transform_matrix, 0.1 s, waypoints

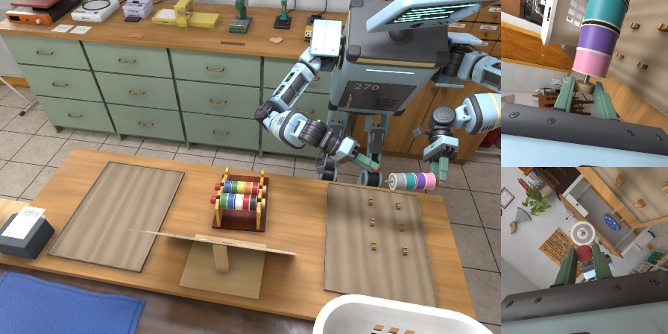R 590 -83 227, 26 92 -30, -56 -11 -82, 25. L 590 118 205, 92 -11 -39, -40 -10 -91, 30. Base. Camera 1321 -346 955, -68 -10 -73, -15 99 0
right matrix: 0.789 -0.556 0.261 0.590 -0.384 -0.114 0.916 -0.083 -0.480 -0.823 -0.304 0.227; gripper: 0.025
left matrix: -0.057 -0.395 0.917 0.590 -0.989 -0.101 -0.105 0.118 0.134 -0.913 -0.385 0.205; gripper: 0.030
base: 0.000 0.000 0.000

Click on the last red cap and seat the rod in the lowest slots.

right matrix: 0.784 -0.562 0.264 0.591 -0.376 -0.091 0.922 -0.082 -0.495 -0.822 -0.283 0.229; gripper: 0.000
left matrix: -0.048 -0.398 0.916 0.589 -0.990 -0.100 -0.096 0.116 0.129 -0.912 -0.390 0.205; gripper: 0.000
